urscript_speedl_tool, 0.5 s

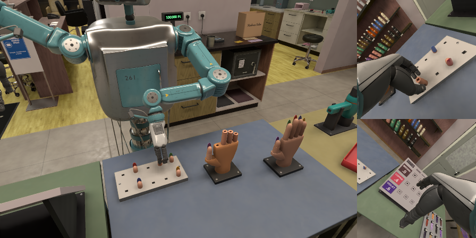R -489 274 527, 0 100 0, 36 0 -93, 96, tips 15 -12 123, 21 106 124, 4 106 125. L -81 573 599, 0 100 1, -37 -1 93, 29, tips 15 -25 124, 21 -69 126, 4 -69 126. Base. Camera 1431, -1 56 83, 100 1 0

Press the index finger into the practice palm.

speedl(in_tool([0.000, 0.000, 0.000, 0.00, 0.00, 0.00]), a=5) # right
rq_move(0) # right
set_thumb([0.000, 0.000, 0.000]) # right
set_index([0.000, 0.000, 0.000]) # right
set_middle([0.000, 0.000, 0.000]) # right
speedl(in_tool([0.001, 0.000, 0.026, 0.00, 0.00, 0.00]), a=5) # left
rq_move(197) # left
set_thumb([0.000, -0.011, -0.001]) # left
set_index([0.001, 0.013, 0.001]) # left
set_middle([0.000, 0.012, 0.000]) # left
set_base([0.000, 0.000, 0.000])
